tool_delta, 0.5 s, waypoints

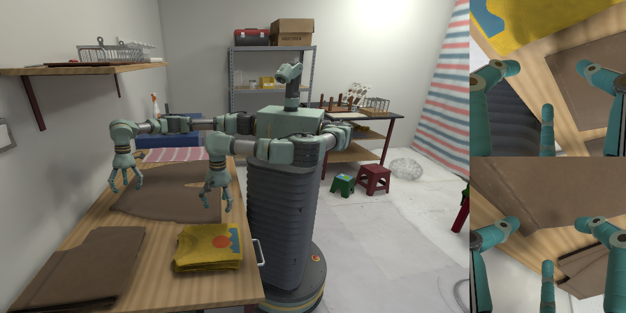R -466 495 850, -5 99 -13, 48 -9 -87, 75, tips 0 -47 147, 39 23 147, -39 22 147. L -64 503 730, 0 100 0, -98 0 -19, 76, tips 0 47 147, 40 -23 147, -39 -23 147. Base. Camera 1379, 0 39 92, 100 1 0

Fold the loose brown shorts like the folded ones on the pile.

R478486527506506509481t500509500i493496500m507496500 L487509521500500494478t500488498i487507498m513507498 B500500500
